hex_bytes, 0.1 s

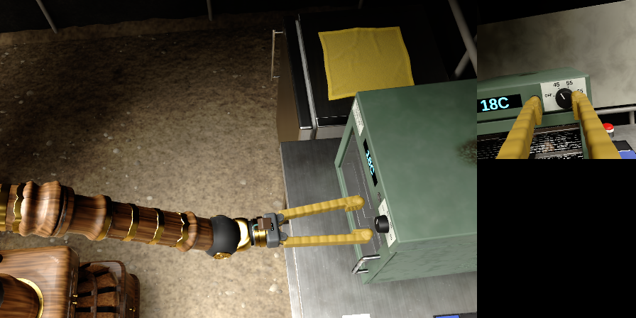R 238 1024 373, 99 0 12, 12 0 -99, 55. Camera 2289, -3 89 46, 100 4 0

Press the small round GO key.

80170F82D81D8048019C4
